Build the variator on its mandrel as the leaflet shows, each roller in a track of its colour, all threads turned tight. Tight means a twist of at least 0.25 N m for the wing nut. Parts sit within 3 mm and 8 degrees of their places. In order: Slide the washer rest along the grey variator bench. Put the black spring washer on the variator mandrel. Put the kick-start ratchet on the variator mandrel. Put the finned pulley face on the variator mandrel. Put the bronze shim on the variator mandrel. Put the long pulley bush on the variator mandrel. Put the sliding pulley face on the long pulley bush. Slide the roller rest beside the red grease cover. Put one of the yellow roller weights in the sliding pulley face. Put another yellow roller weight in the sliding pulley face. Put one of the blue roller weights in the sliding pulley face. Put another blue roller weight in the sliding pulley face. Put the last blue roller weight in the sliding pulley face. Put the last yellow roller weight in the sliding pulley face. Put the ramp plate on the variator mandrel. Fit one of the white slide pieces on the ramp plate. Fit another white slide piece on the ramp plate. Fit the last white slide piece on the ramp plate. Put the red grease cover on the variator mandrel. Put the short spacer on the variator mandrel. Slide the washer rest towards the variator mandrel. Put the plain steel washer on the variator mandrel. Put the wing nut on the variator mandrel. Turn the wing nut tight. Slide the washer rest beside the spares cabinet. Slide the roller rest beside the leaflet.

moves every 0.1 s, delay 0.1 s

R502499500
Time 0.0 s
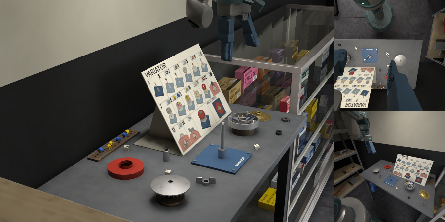C522 R538584537501600500428501430090e629494524

B503503500
B512511500
R500499500 B524521500
B535530500
B542537500
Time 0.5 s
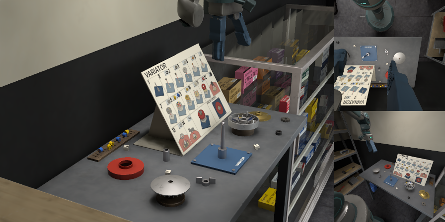C522 R530583537500600500428500430090e622494525

B544539500
B542537500
B536532500
B526524500
B514513500
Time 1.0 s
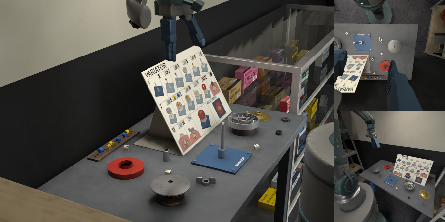C522 R501584540501600500428501430090e595494527

hold
hold
hold
hold
hold
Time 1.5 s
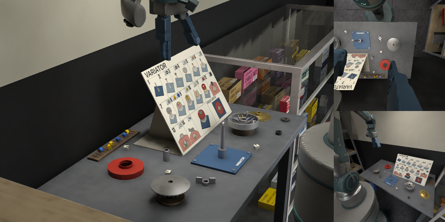C522 R499583540501600500428500430090e591494527

hold
hold
R502499500
R501503500e498505500
R501509500e498511500
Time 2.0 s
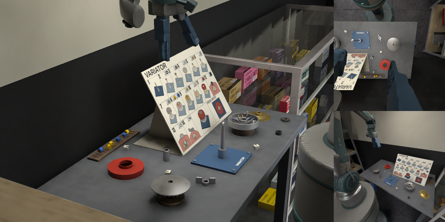C522 R499584540501600500428501430090e590494527

R502515500e498517500
R502520500e498520500
R502526500e497522501
R502524500e497522500
R501521500e498522500
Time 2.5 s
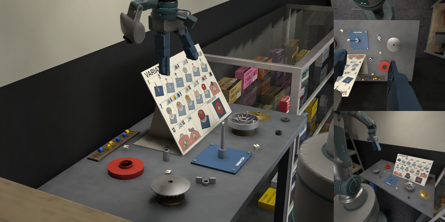C522 R499595540501600500428501430090e590503527

R501518500e499522500
R502520500e499522500
R502520500e499522500
R502520500e499522500
R501520500e498522500
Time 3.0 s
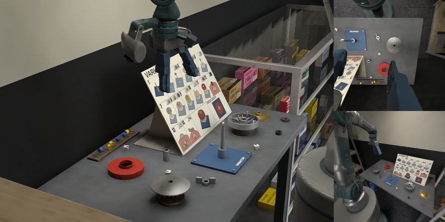C522 R499606540501600500428501430090e590514527

R501519500e498522500
R501519500e499522500
R502520500e499522500
R502520500e499522500
R502519500e499522500
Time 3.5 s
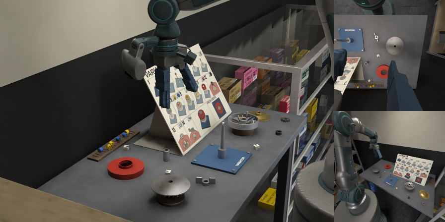C522 R499617540501600500428501430090e590525527

R502515500e500522500
R501509500e500516500
hold
hold
R502499500
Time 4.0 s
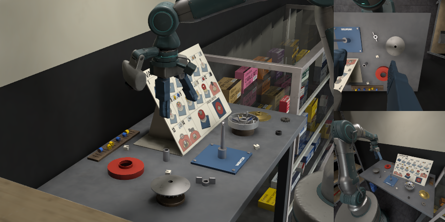C522 R499622540501600500428501430090e590534527

hold
hold
R507499507499499501466
R513499516498498502500
R521499529496497503500
R526501539495496504500
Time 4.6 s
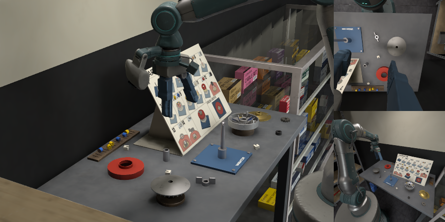C522 R502623544499600498430498429061e594532529

R529503546494496506500
R528504549495496507500
R527506551497496507500
R526508551498496506500
R525509552498496507500
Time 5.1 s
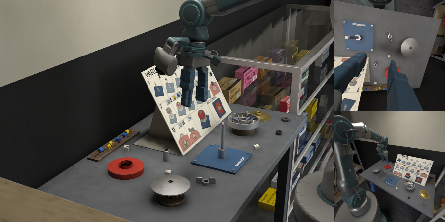C522 R515625566489599489436484425056e603530532

R524509552499496507500
R523510553500497507500
R522511553501497507500
R521513553502498508500
R520513553503498508500
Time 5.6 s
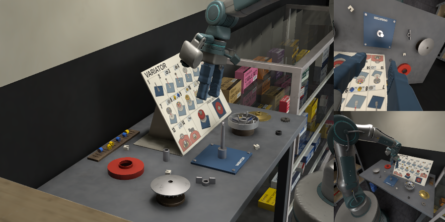C522 R527630593477596485444474422056e605531540

R519513553504499508500
R518514554504499507500
R517515554505499507500
R516516554506499507500
R516516554507500507500
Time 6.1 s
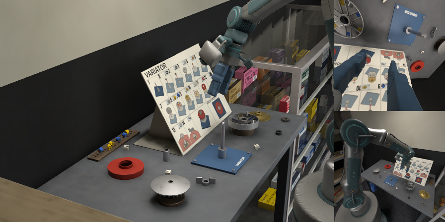C522 R539639623462592489451470418056e604536558

R516516554507500506500
R514517555507501505500
R513518555508501505500
R512518554508501505500
R512518554509501505500
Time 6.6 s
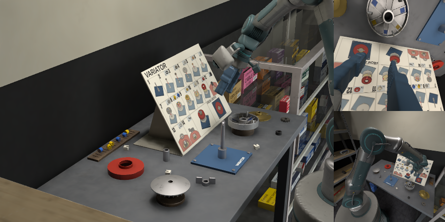C522 R546647649454589499453474415056e605542572

R511519554509502504500
R511520554510502503500
R509521554510502502500
R508521554509502501500
R506521551509503501500
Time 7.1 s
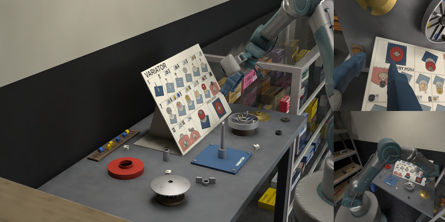C522 R553658678448585513453484413056e606554589

R505519545508503501500
R503516533506502501500
R501509522505501500500
R499503509
R498499502
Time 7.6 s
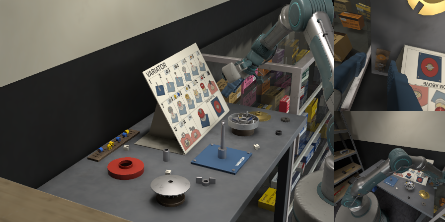C522 R557667698448582523451493413056e607567601

hold
hold
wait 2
R500498498
R499497497
hold
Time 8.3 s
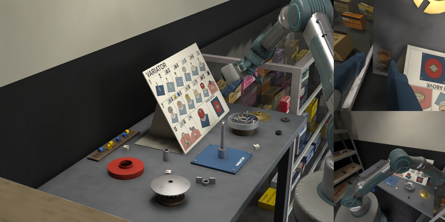C522 R556667699448582524450495413056e607567601

hold
hold
R495504500500500501491
R490508502
R486513504
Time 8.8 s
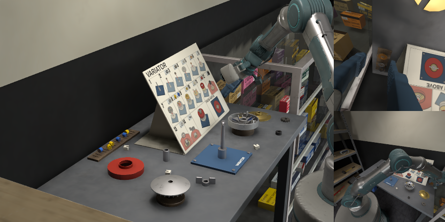C522 R555668699448582524450494413055e606567602

R486513504
R489515503
R493514501
R496512500
R498508499
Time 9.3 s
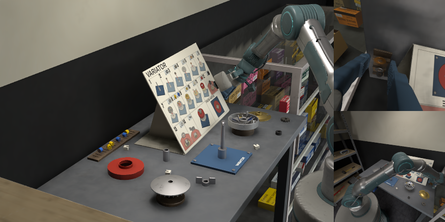C522 R549676701448582524450494413047e603574605

R500504499
hold
hold
R500499499
hold
hold
R500499500
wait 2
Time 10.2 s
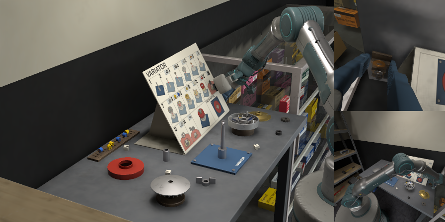C522 R549678702448582524450494413047e602575606

hold
R500499499500499500491
hold
hold
hold
hold
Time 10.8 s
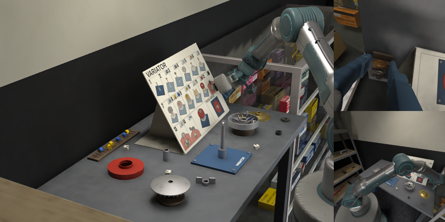C522 R549678702447582524451494413043e603576607

R500499498501500500494
hold
hold
R502499498
R505499496
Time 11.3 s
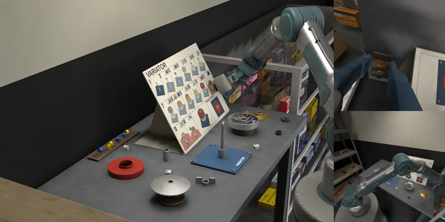C522 R549678702448582524451495413043e603575606

R509499494500500500500
R512499493
R514499493
R514500493500499499500
R514500493
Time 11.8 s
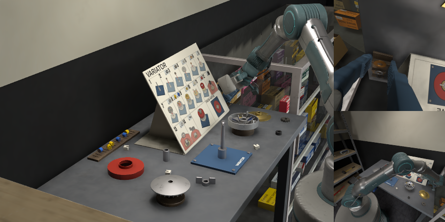C522 R554678699447581524451494413043e606572605

R513500492500499500500
R514499492
R514499492500499500500
R514500493
R513500493500499500500
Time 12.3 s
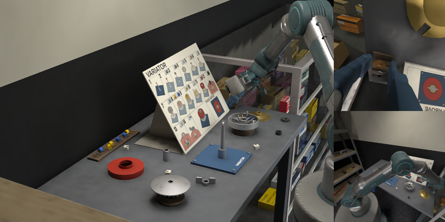C522 R561678696447582523453494412043e609570604

R514500492
R514500492500499500500
R514500492
R513500492
R513500493500499500500
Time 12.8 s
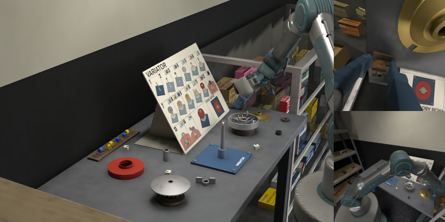C522 R568678693447582522454494412043e612567603

R514500493
R513500493500499500500
R512500493
R510500494
R508500495
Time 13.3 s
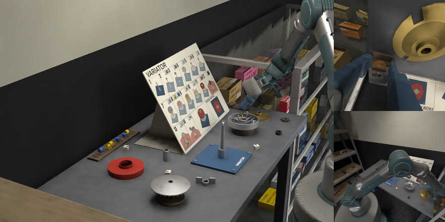C522 R574678690446582522455494411043e616565601

R506500497
R502500498
hold
hold
R500499499
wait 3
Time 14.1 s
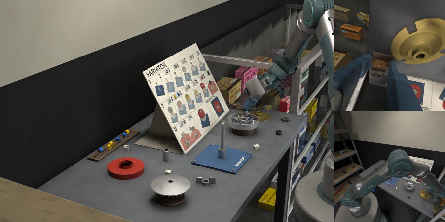C522 R577678689447582521455494411043e617565601

R500498499
hold
hold
hold
R500498499
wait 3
R500498498500500500510
R500498498500500500506
hold
R500499499
hold
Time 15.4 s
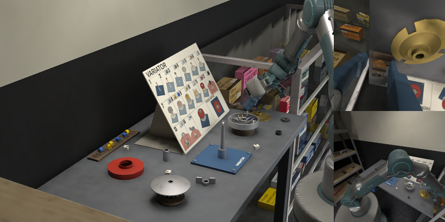C522 R577678688447582521455494411052e617564600

hold
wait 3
R500494498
R500488497
R502481496500502500500
R503478496499505498500
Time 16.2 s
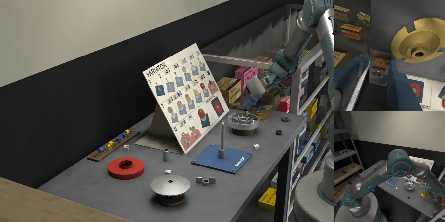C522 R577676688447582522455494411049e617563600

R504482498497516494500
R503490499495527491500
R502495499493532490500
R502496500493532491500
R503496500492531492500
